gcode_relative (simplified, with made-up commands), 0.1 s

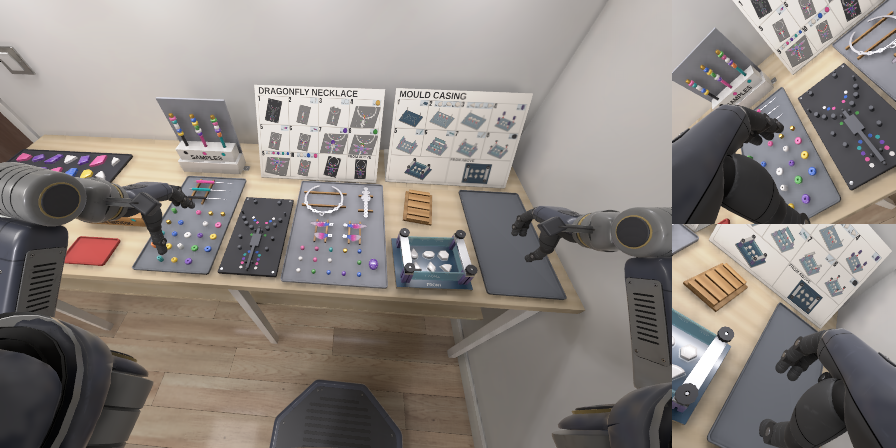R 455 -379 181, 1 0 -100, 100 0 1, 50, tips 15 15 124, 24 79 125, 6 80 125, -10 40 66, -21 39 59. L 404 368 230, 0 0 -100, -100 0 0, 96, tips 15 12 123, 21 -106 124, 4 -106 125, -13 -107 122, -28 -104 102. Base. Camera 107 6 663, 60 5 -80, 9 -100 0

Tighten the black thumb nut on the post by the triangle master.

T1 G91 G1 X0.2 Y0.4 Z0.3
T2 G91 G1 X0.0 Y0.3 Z-0.1
